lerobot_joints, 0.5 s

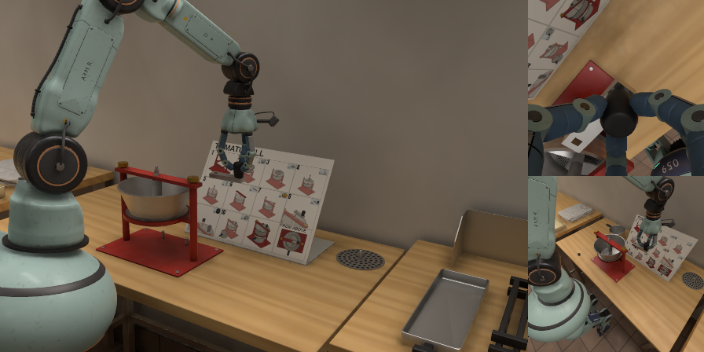R joints 23 12 104 4 56 144, 409 -169 270, 1 0 -100, -98 -20 -1, 22, tips 0 -16 146, 18 11 146, -17 10 146. Torso joints 259. Base. Camera -696 -895 616, 83 49 -27, 51 -86 3
{"j1.pos": 22.7, "j2.pos": 11.5, "j3.pos": 104.5, "j4.pos": 4.4, "j5.pos": 55.8, "j6.pos": 143.6, "grip.pos": 15, "thumb_x.pos": 0.0, "thumb_y.pos": -16.3, "thumb_z.pos": 145.7, "index_x.pos": 17.5, "index_y.pos": 10.6, "index_z.pos": 146.0, "middle_x.pos": -16.7, "middle_y.pos": 10.0, "middle_z.pos": 145.9, "t1.pos": 259.4, "forward.pos": 0.0, "left.pos": 0.0, "turn_left.pos": 0.0}

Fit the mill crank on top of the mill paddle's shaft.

{"j1.pos": 13.5, "j2.pos": -1.5, "j3.pos": 113.2, "j4.pos": 3.8, "j5.pos": 60.7, "j6.pos": 155.3, "grip.pos": 14, "thumb_x.pos": 0.0, "thumb_y.pos": 10.7, "thumb_z.pos": 128.5, "index_x.pos": -18.3, "index_y.pos": -10.4, "index_z.pos": 117.1, "middle_x.pos": 18.4, "middle_y.pos": -10.8, "middle_z.pos": 117.0, "t1.pos": 259.4, "forward.pos": -0.1, "left.pos": 0.0, "turn_left.pos": 0.0}
